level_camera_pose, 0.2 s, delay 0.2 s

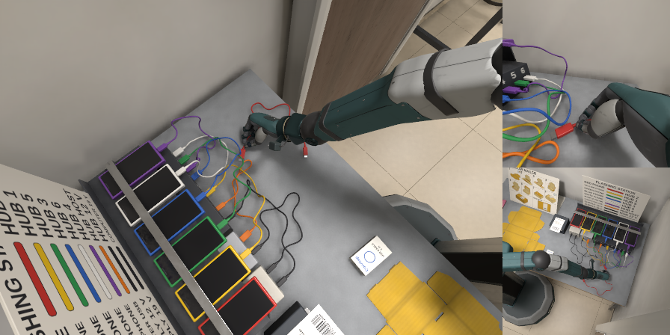R -51 706 309, -53 80 -27, -46 -1 89, 0, tips 16 39 123, 17 51 124, 6 44 66. Base. Camera 719, -5 95 31, 100 5 0
R487676327447580473454499589000t500500500i500500500m500500500 B500500500

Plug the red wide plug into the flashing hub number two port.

R488678329419553476471500596000t500503500i500499500
